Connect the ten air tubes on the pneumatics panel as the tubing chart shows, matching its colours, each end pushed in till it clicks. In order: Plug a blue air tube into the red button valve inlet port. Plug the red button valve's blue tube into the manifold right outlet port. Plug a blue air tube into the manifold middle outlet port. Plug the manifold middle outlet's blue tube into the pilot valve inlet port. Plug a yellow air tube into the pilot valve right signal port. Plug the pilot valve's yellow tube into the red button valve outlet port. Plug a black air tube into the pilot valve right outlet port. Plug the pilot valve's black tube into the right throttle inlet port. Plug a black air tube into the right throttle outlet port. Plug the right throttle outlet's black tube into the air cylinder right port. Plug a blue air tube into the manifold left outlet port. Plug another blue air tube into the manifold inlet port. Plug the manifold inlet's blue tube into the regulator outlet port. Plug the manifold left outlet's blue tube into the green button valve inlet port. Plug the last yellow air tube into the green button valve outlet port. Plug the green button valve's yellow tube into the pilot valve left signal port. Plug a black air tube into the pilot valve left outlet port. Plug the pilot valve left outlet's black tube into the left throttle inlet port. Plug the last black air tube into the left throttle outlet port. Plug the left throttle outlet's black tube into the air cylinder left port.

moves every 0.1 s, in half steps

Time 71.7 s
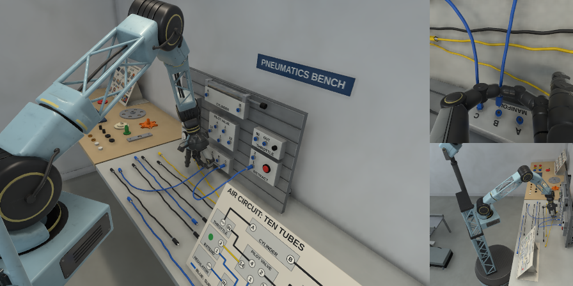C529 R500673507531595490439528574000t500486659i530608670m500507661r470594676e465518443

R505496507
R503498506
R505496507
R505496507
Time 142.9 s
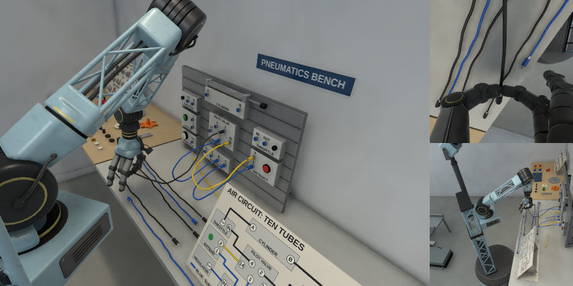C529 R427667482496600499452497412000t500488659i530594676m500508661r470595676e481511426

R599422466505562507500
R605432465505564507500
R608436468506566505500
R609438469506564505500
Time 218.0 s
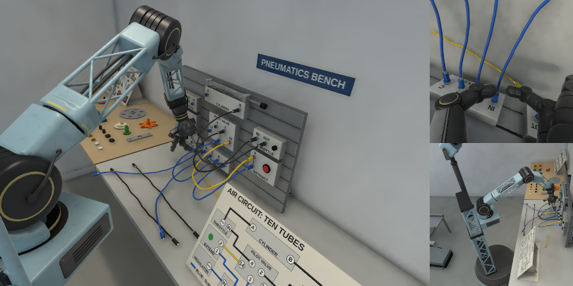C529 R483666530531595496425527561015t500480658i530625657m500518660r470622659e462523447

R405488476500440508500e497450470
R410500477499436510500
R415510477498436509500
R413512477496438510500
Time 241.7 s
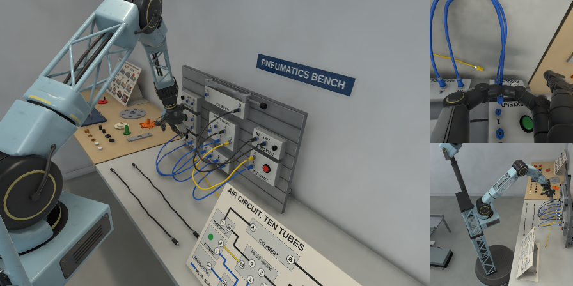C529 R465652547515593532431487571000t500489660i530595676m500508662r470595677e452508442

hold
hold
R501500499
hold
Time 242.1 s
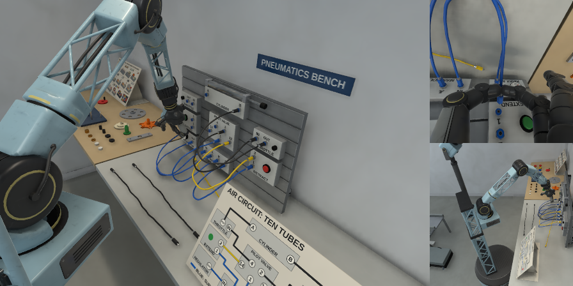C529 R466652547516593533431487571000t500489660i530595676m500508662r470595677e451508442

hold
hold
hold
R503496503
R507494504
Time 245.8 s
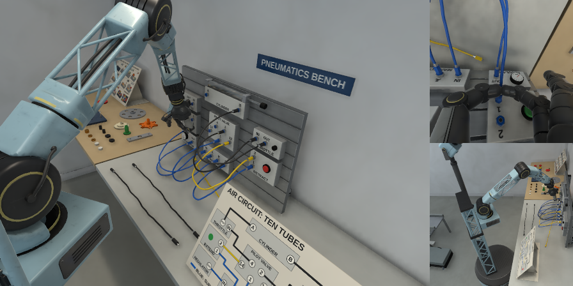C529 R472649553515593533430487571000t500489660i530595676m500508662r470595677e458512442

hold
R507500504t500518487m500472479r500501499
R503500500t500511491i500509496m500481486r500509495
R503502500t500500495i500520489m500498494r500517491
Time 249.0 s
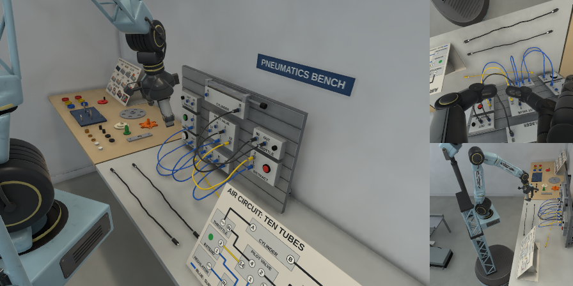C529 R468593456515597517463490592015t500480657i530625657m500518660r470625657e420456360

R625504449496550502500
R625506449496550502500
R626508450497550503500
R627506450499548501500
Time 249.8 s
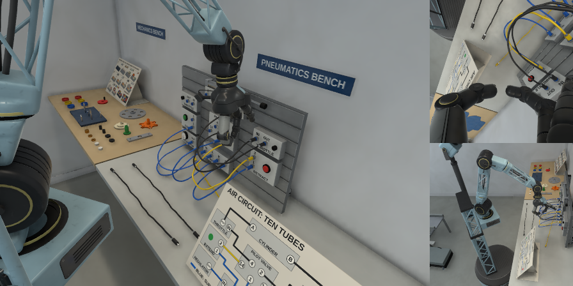C529 R525596431516599502540492591015t500480657i530625657m500518660r470625657e443460365

R625506449499548501500
R625508449500550500500
R625510449500550500500
R617526452501548501500
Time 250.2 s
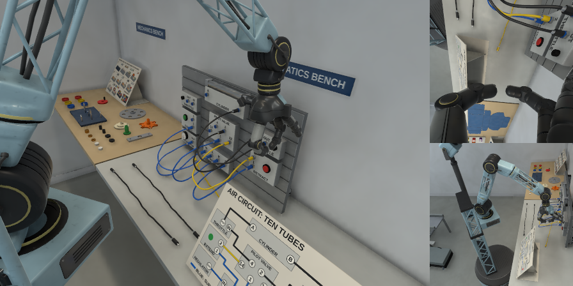C529 R551597420513599496571493570015t500480657i530625657m500518660r470625657e459466369

R601558460503546503500
R570590474503538503500e586550521
R521614495503522503500
R481626509504508504500
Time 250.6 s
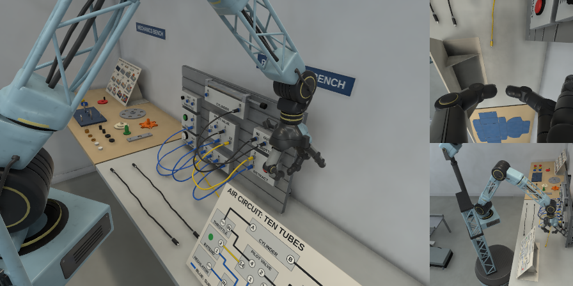C529 R562618416508600496586495552015t500480657i530625657m500518660r470625657e477476374

R463626517506502503500
R457626520504500501500
R454626521506500503500
R453626522504500504500
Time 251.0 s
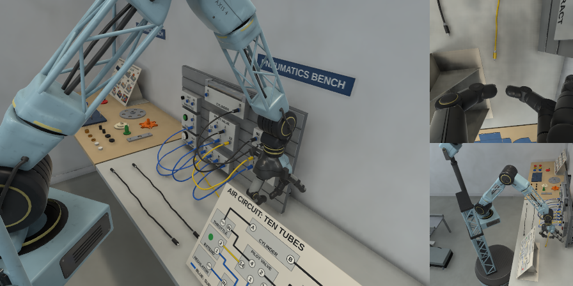C529 R554642420506600499586496551015t500480657i530625657m500518660r470625657e487486381

R454624521504500504500
R460608517506500503500
R474572511
R485538505
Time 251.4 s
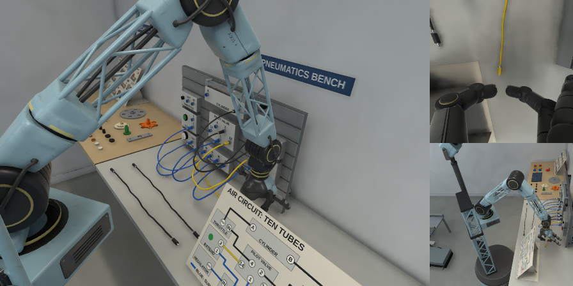C529 R546666424503600501586496550015t500480657i530625657m500518660r470625657e496497388

R493516502
R497506500501500501500
hold
hold
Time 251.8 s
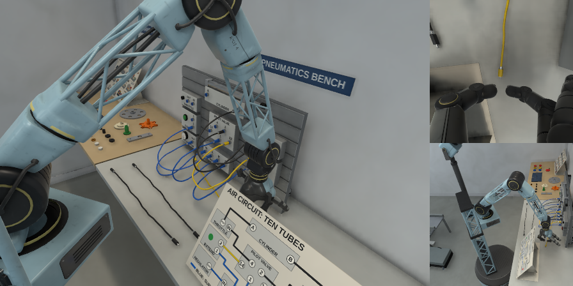C529 R546667424503600502586497550015t500480657i530625657m500518660r470625657e497498389

R499500501
hold
hold
R497516506500504500500
R494534513499510499500
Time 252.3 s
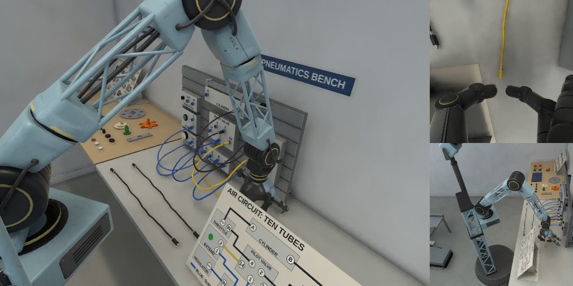C529 R545668424503600502587497549015t500480657i530625657m500518660r470625657e498499389

R491550519499516499500
R488554525500520500500
R488554525500522500500
R490552523499520499500
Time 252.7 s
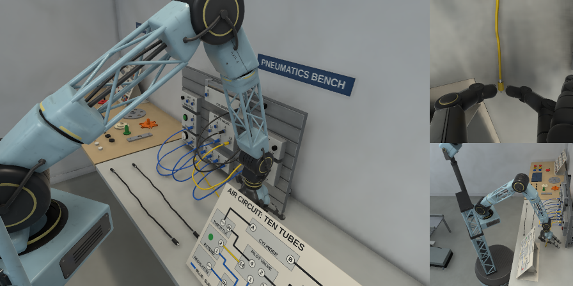C529 R544678428503600501592497539015t500480657i530625657m500518660r470625657e500507399

R491546516500514497500
R495538509501508499500
R497524503
R500514500
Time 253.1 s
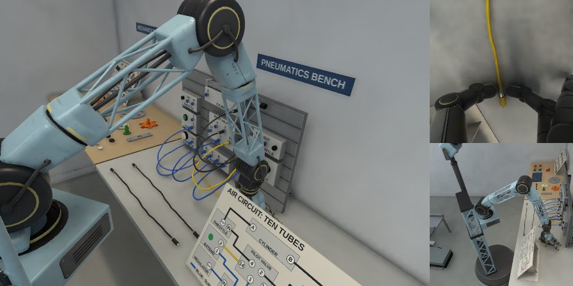C529 R542688431503600501595497530015t500480657i530625657m500518660r470625657e501514405

hold
hold
R500500500
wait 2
Rt500500501
R500498500t500501501m500498500
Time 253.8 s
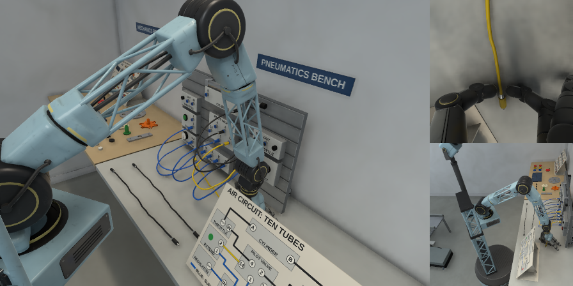C529 R542689431503600501595496530015t500480657i530625657m500518660r470625657e502514405

Rt500504501m500495500
Rt500505500m500495500
Rt500505500m500495500
Rt500504500m500495500
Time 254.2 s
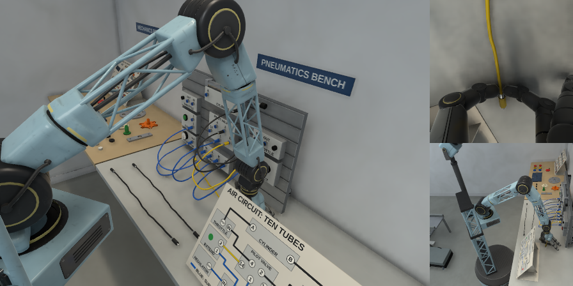C529 R542689431503600501595496530005t500485658i530625657m500512660r470625657e501514405

Rt500504500m500495500
Rt500504500m500495500
Rt500505499m500494499
Rt500501499m500498499
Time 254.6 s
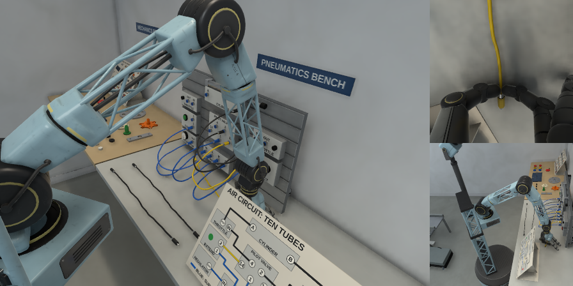C529 R542689431503600501595496530000t500487659i530625657m500510662r470625657e501514405

Rt500507495i500498502m500488493r500497503
Rt500513491i500495505m500479486r500493506
Rt500518488i500491507m500473480r500493506
R500498500i500492507r500492506
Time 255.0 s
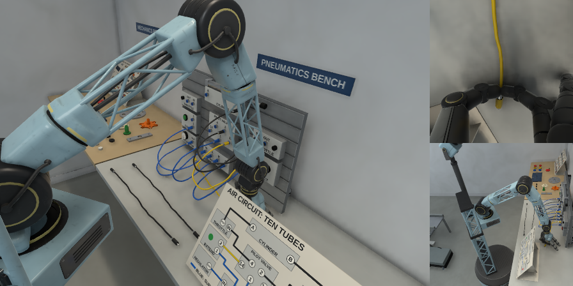C529 R542689431503600501595496530000t500489657i530618663m500507659r470618662e501514405

R500490500i500492506m500476482r500492506
R499482501i500492506r500492506
R499472501i500492505r500492505e491478489
R500466500i500492505r500492505e489474485
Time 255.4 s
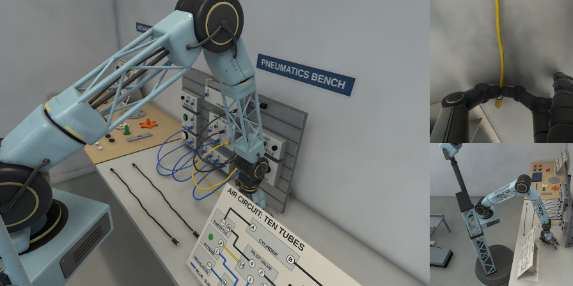C529 R542685432503600501595496530000t500489657i530609669m500507659r470610669e500511404

R501476499i500494504r500492505e492482490
Ri500494504r500492505e497496497
Ri500496502
Ri500499500
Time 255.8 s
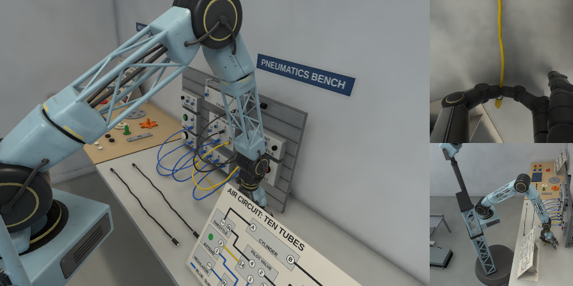C529 R542682431503600501595496530000t500489657i530601674m500507659r470600675e499509403

Ri500500499r500499500
Ri500498501
R500496500i500495502r500499500
R506476497i500495502r500497501
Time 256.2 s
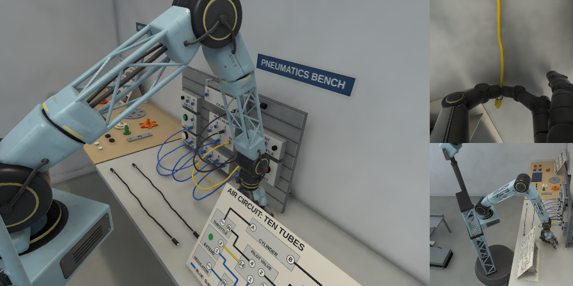C529 R542682431503600501595496530000t500489657i530599674m500507659r470599675e499509402

R516452488500498500500
R544434467499492499500i500497501r500497501
R572430444499488499500
R593440430499486501500
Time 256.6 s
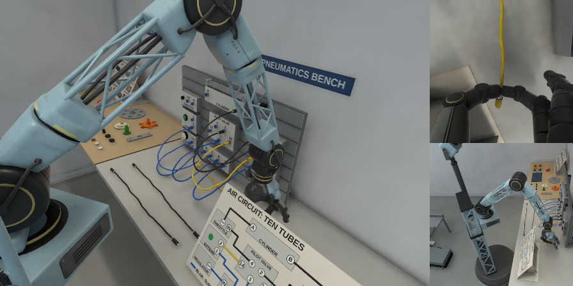C529 R551669425505600501594496535000t500489657i530595676m500507659r470595676e498501393

R601450424499486501500
R601456424499484499500
R598456425499484499500e529502424
R598456425499484499500
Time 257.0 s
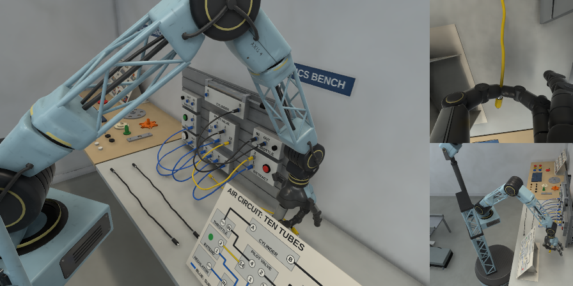C529 R576657406505600500588496547000t500489657i530594676m500507659r470595676e504500376

R601456422499484499500
R596450425500484497500
R584440428500484497500
R546416444500484497500
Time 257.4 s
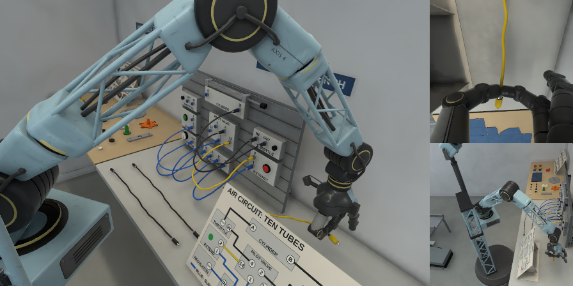C529 R595645390506600500581495558000t500489657i530594676m500507659r470595676e509502362

R500394467499484499500
R455386496497486497500
R426392516499490499500
R413400524500494500500e409420493
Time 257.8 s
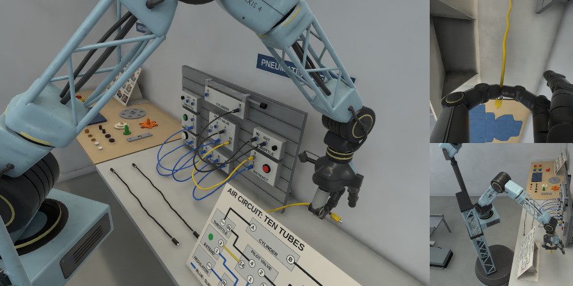C529 R584622389508600500575494566000t500489657i530594676m500507659r470595676e495486357

R411402524500494500500e405426492
R411402524499494501500e402432495
R409400528499494501500e401438496
R411402527499492501500
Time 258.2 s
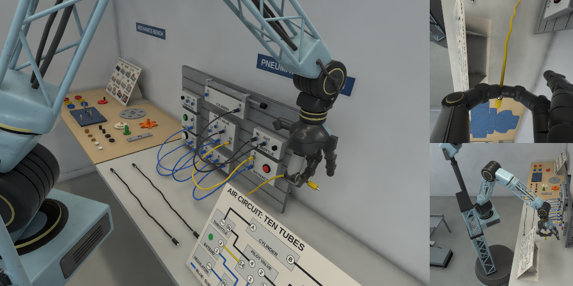C529 R565600395509600500572493569000t500489657i530594676m500507659r470595676e473471356

R411402527499492501500
R411402527500494503500
R411402527500494503500
R411402527499492501500
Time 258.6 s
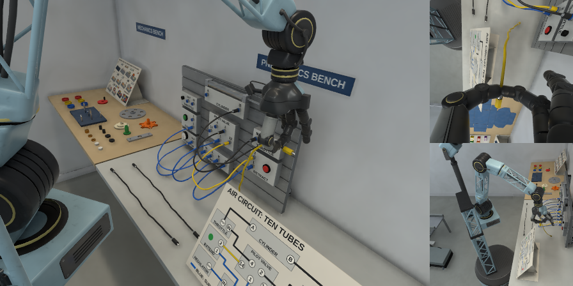C529 R546579400510600500567493573000t500489657i530594676m500507659r470595676e449461354

R409404528499492501500
R406414538499484501500
R400428550500476500500
R397450566500466500500
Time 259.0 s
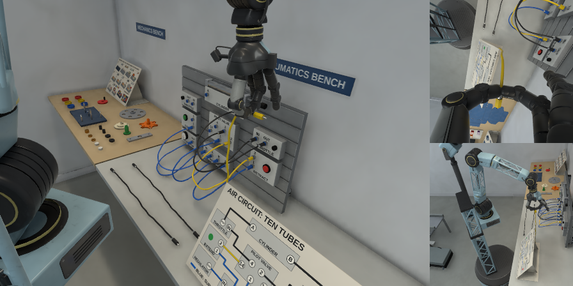C529 R528563407511599501558493581000t500489657i530594676m500507659r470595676e426456353

R395470577500454497500
R398490586500446494500
R399504590501442496500
R402514592503440497500
